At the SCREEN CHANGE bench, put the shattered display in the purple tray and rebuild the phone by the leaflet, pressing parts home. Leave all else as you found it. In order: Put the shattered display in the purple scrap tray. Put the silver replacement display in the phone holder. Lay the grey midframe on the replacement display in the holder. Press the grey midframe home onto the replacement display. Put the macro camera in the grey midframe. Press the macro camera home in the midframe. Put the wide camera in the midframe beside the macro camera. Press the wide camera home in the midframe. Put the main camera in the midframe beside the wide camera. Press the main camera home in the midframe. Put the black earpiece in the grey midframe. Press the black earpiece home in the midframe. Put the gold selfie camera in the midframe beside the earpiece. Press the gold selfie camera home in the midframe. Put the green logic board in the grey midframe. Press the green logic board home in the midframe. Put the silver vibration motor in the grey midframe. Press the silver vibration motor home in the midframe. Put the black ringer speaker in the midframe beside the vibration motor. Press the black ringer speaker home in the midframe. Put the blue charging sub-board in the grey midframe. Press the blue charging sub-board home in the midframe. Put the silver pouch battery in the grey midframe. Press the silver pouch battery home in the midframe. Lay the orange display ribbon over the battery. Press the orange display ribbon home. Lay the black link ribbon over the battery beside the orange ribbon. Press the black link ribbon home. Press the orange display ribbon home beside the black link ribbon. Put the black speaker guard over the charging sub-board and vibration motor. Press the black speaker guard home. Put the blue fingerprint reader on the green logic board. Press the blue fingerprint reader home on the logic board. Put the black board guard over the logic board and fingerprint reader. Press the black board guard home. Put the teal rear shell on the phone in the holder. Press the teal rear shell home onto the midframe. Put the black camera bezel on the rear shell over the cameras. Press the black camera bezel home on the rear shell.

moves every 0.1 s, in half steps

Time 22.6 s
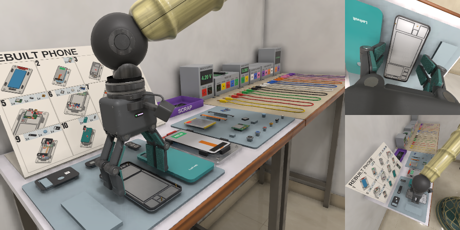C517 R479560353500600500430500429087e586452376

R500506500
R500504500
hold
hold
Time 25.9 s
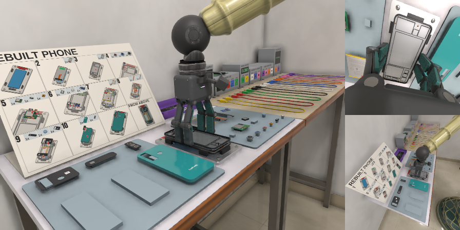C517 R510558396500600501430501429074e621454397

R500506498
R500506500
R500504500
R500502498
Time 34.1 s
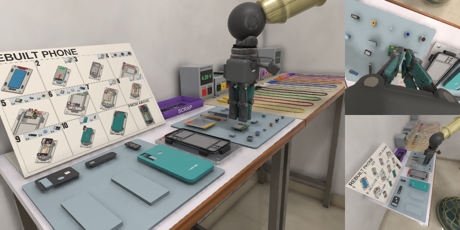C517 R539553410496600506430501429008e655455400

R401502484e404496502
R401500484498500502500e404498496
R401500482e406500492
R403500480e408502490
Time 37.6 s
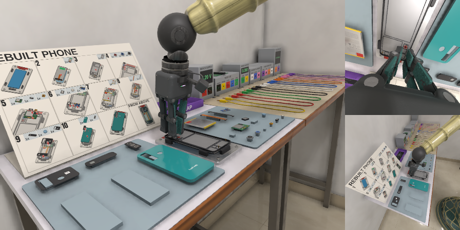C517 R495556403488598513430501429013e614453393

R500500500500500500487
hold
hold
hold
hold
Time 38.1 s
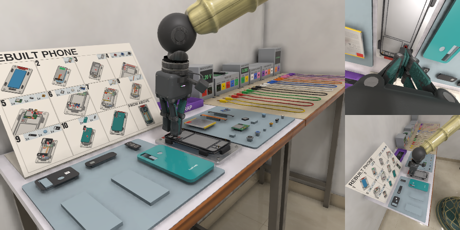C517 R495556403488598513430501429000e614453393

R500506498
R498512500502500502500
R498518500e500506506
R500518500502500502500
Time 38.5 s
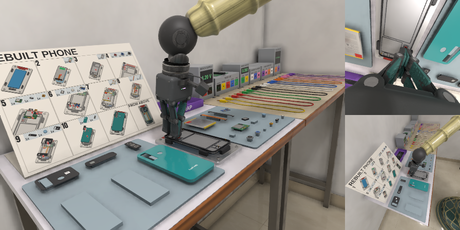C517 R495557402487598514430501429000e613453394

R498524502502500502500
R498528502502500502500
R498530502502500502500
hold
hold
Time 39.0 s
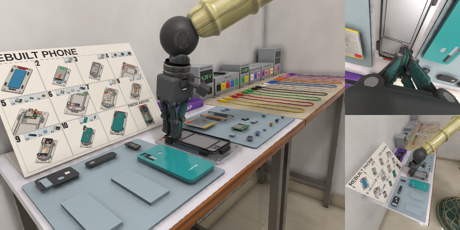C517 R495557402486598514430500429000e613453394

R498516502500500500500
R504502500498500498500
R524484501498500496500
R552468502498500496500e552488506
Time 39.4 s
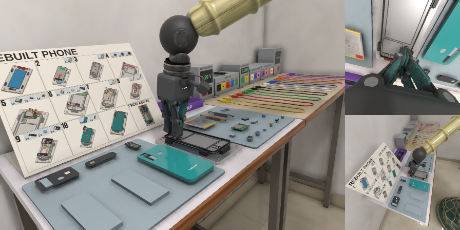C517 R497556403488598513430501429000e616453394

R578470503496500498500e578492513
R598488506494500496517e592494514
R604500504494500494500e594498514
R606500504494500494500e596502512
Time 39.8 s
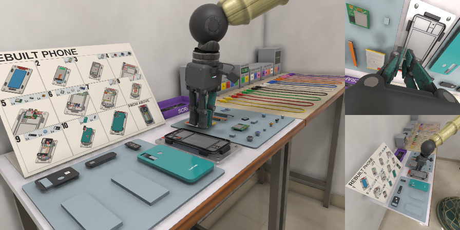C517 R517553404490599510430500429018e635451397

R606500504496500494500e598506508
R604502504496500494500e596510506
R592504504494500494500e584512505
R578508503e568514507
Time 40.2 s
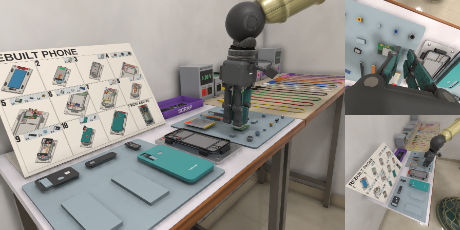C517 R540553405493600506430500428017e656453399

R554514504498500496500
R532518501
R512518498
R502514500
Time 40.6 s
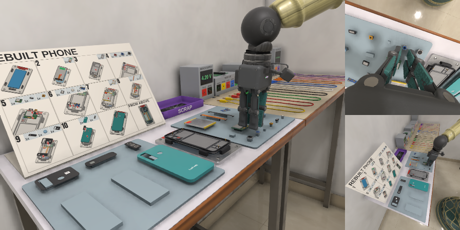C517 R548557405495600505430500428017e663455400

R500508500
hold
hold
R498500500
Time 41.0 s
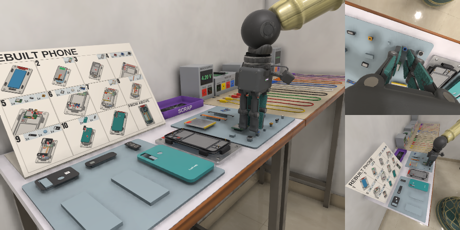C517 R548558406495600505430500428017e663455400

hold
hold
R500502500
R500506498
R500508498
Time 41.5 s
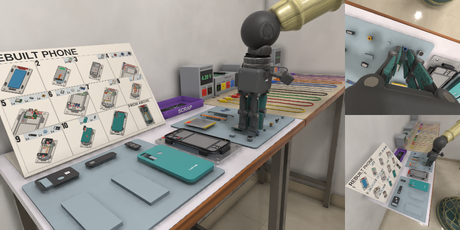C517 R548559406495600505430500428017e662455400

R500508500
hold
R500502498
hold
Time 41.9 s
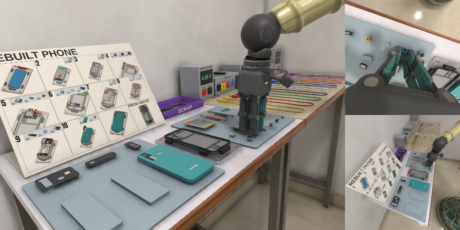C517 R548560406495600505430500428017e662456400

hold
R500500500500500500492
hold
hold
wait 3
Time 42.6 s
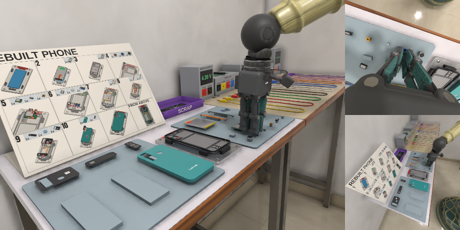C517 R548560406495600505430500428011e662456400

R498486500
R494474500e502498496
R468468499e476492497
R436470497e442486496
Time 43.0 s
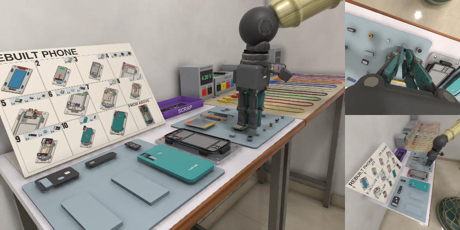C517 R545555406495600505430500428011e660455400

R412482496e414486496
R400494498e398492498
R396500498e396498498
R394502500e396504496
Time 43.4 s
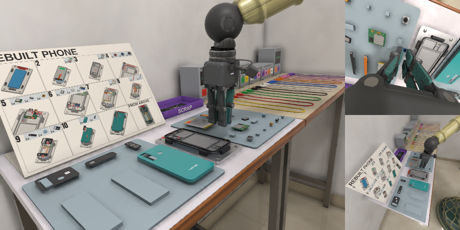C517 R524553405496600505430501428011e639453398

R394500498e398508494
R398500498e404512492
R408502498e414514490
R424504499e428514493
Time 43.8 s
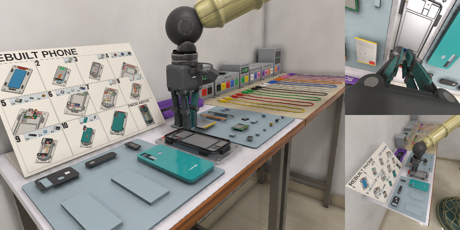C517 R502553405496600505430501428011e618455396

R446508500
R466512501
R482512501
R494510500
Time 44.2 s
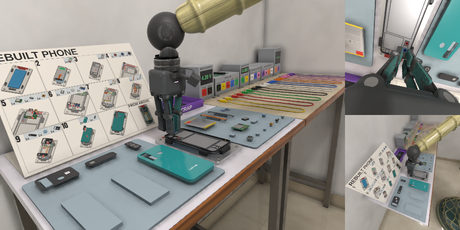C517 R493555405496600505430501428011e609457395

R500506500
R500504500
hold
hold
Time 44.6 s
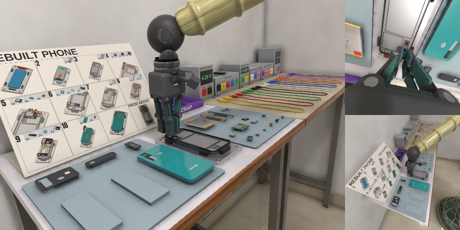C517 R493557405495600506430501428011e609457396

hold
R500502500
R500504500
R500506498
R500504498500500498500
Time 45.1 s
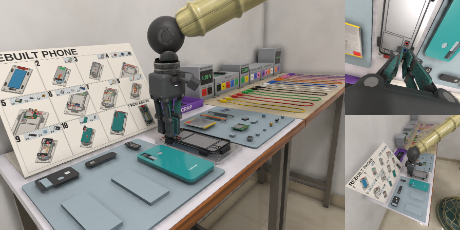C517 R493557405495600506430501428011e609458396

hold
R500500500500500500504
hold
hold
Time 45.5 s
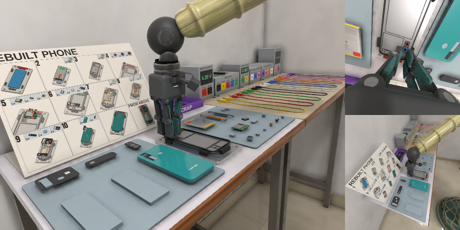C517 R493558405496600506430501428015e608458396

hold
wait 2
R500494500502500502500
R498490500506500506500
R498490500510500510500
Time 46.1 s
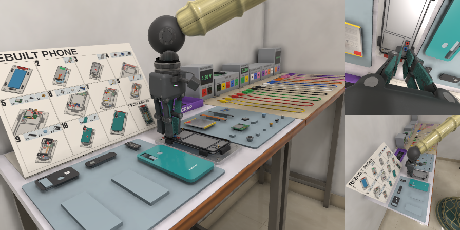C517 R493557405494600507430501428015e609456395

R498494502511500512500
R498496502
hold
hold
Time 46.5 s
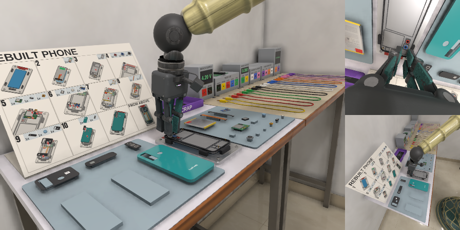C517 R493556405488599512430500428015e611454393

R500500498500500500485
R500498498
hold
hold
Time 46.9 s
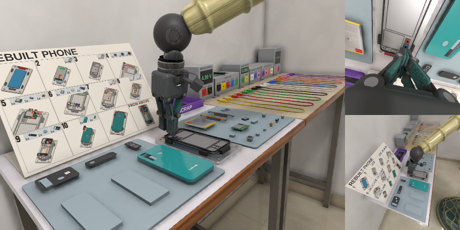C517 R493556405488599512430500428000e611454393

R500504500e502506506
R500510500e500508506
R498516500502500502500e498504502
R498518500504500502500
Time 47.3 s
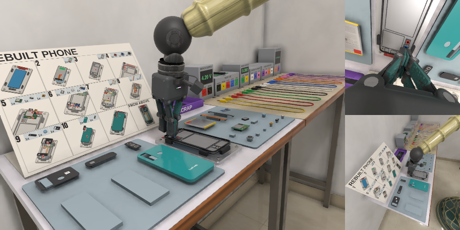C517 R493557405487598513430500429000e611455394

R498520500504500502500
R498526502502500502500
R498530502
hold
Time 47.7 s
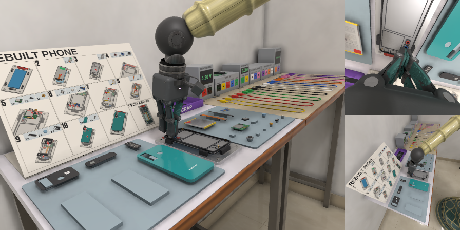C517 R493557405486598514430501428000e611454394

R498530502502500502500
hold
hold
R498518500500500500500
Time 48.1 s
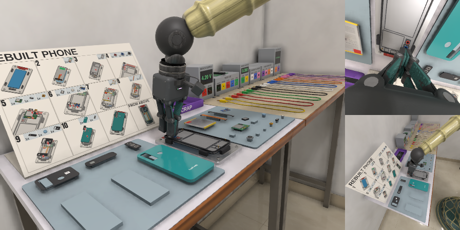C517 R493557405486598514430500428000e611454394

R502504500498500498500
R520484497498500498500
R544468492e548482500
R575468485e574476501
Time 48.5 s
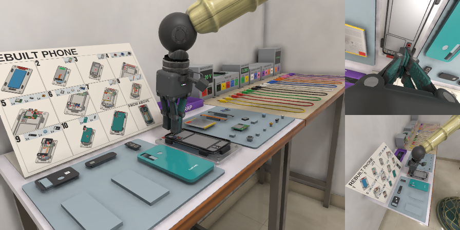C517 R497554404487598513430500428000e617452394

R593486484502500500519e588476502
R601496484e596480500
R601498484500500500500e596486498
R601498482500500500500e598488496
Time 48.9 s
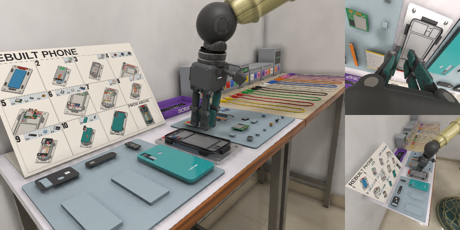C517 R519552401486598514430500428019e637448394

R597500484502500500500e594492494
R585504485e582498495
R569508489500502500500
R546516492
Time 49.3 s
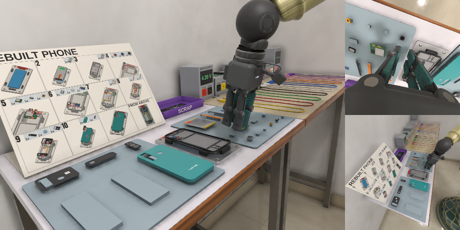C517 R537553398485598515430500429019e656447393

R526518495500500498500
R510516498
R502512498
hold
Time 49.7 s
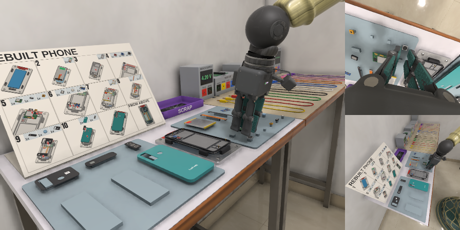C517 R541556397485598515430501429019e658447393

R500504500
hold
hold
hold
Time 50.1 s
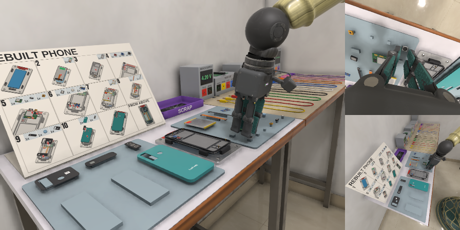C517 R541557398486598515430501429019e658448393

R500504498
R500508500
R500508500
R500506500
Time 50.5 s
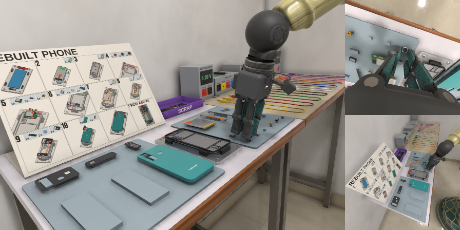C517 R541558398486598515430501429019e657448393

R500504498
R498502498
hold
R500500500
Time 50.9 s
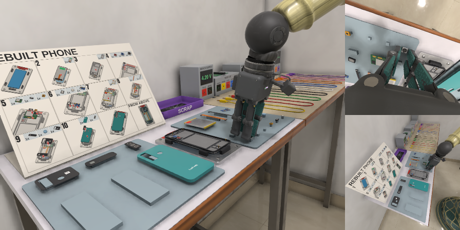C517 R541559397486598515430501429019e657448393

R500500500500500500491
R500500500
hold
hold
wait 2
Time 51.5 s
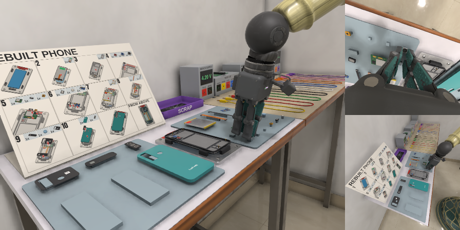C517 R541559397486598515430501429012e657448393

R500488500e508504502
R496476500e508502500
R472468505e484494497
R444468508e456492498
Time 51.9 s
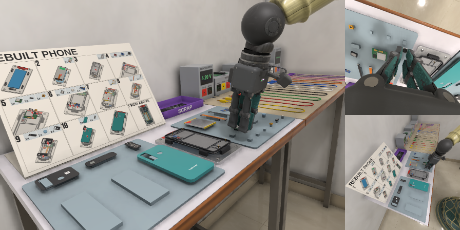C517 R537553398486598515430500429012e656447393

R417480513e428496501
R405492518e410500502
R401500520e406506504
R401500518e408512504
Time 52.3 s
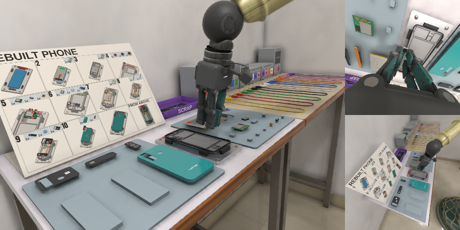C517 R517552402486598515430501429012e638448393

R401500518e410514502
R405502518e414516500
R417504515e428518499
R433506511
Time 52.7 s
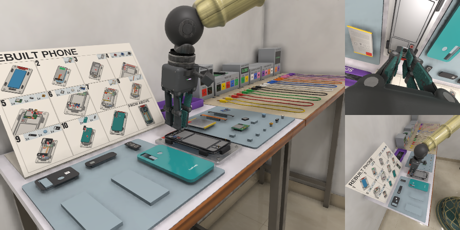C517 R497552405487598515430501429012e619451393

R454508508
R470510505
R486510503
R494508502
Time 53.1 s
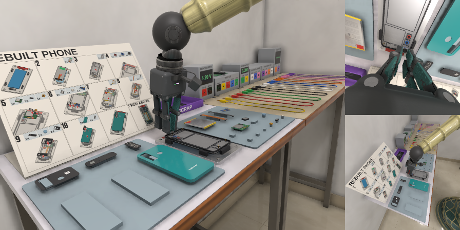C517 R491555407486598515430501429012e611454393

R498506500
hold
R500502500
hold
hold
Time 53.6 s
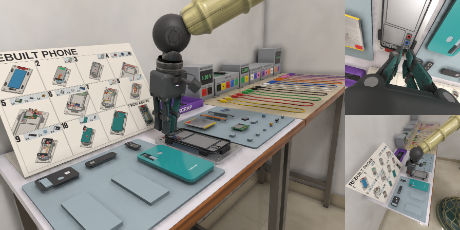C517 R491556407486598515430501429012e611454393

hold
R500502498
R502504500
R500504500
R500504500
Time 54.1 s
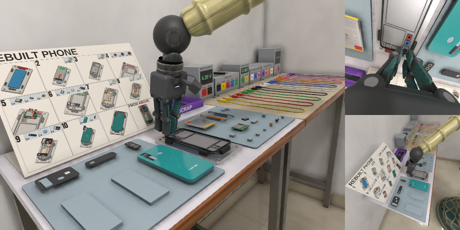C517 R491556407486598515430501429012e611454393

hold
R500500498498500500504
hold
R500500500
